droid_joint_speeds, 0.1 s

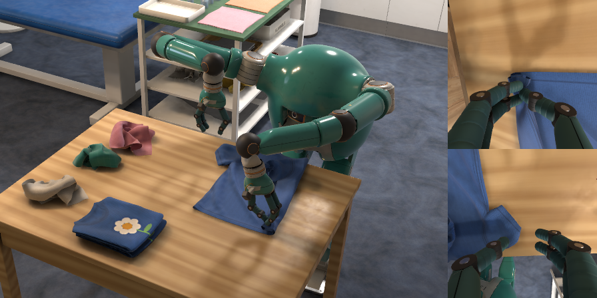R joints 131 91 -71 128 -65 96 -22, 403 -233 887, 0 1 -100, 0 -100 -1, 40, tips 0 -29 146, 12 28 147, -12 27 147. L joints 133 28 -88 44 -91 100 -52, 672 85 818, 6 32 -95, -8 -94 -33, 0, tips 0 4 141, 12 -7 144, -12 -6 144. Torso joints 276. Base. Camera 1997 579 1978, -75 -36 -55, -45 89 2

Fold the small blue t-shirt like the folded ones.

[0.00, 0.00, 0.00, 0.00, 0.00, 0.00, 0.00, 0.68, 0.000, 0.000, 0.000, 0.000, 0.000, 0.000, 0.000, 0.000, 0.000, 0.03, -0.12, -0.03, 0.03, -0.08, -0.07, 0.30, 1.00, 0.000, 0.000, 0.000, 0.000, 0.000, 0.000, 0.000, 0.000, 0.000, 0.000, 0.000, 0.000, 0.00]
